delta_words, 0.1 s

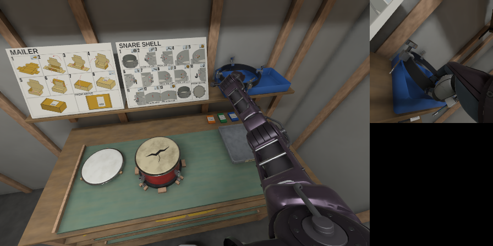R 248 419 682, 27 84 47, 37 -54 75, 10, tips 13 32 104, 18 48 106, 5 61 105, -11 51 102, -23 56 92. Base. Head -22 46. Camera 781, 0 72 69, 100 0 0

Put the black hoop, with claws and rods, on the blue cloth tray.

R down 9 near 1 tipaway 1 close 10t505538476i498475487m500500500r501494498l500497499 B500500500 E501500
